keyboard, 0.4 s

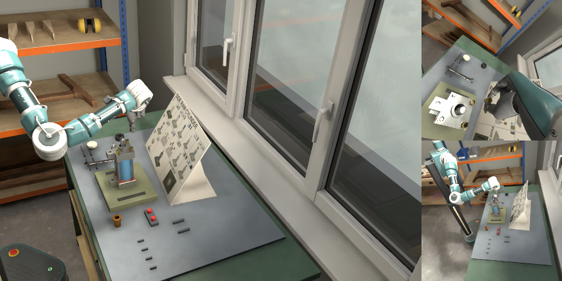R -246 867 1353, 0 100 -1, -31 1 95, 1, tips 15 35 124, 16 58 125, 6 45 63, -10 42 56, -22 42 51. Base. Camera 1920, 3 56 83, 100 -6 0

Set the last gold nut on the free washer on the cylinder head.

> a13 r6 s7 q16 x1
